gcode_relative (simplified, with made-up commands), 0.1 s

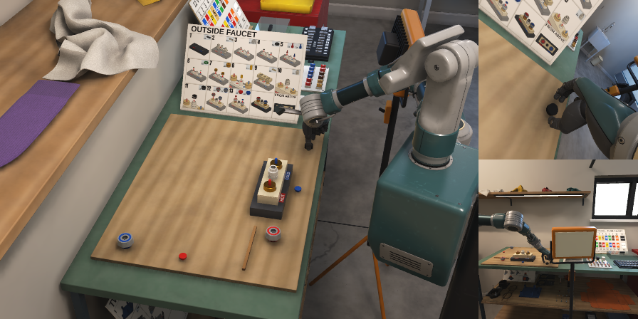R 523 -507 36, -1 -4 -100, 34 -94 3, 39, tips 15 20 124, 23 74 125, 7 74 125, -10 40 66, -22 39 59. Base. Camera -121 940 1152, 42 -67 -60, -85 -53 0

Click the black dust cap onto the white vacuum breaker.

G91 G1 X0.5 Y-0.4 Z-2.0 A0.0 B0.0 C0.0 S39.6
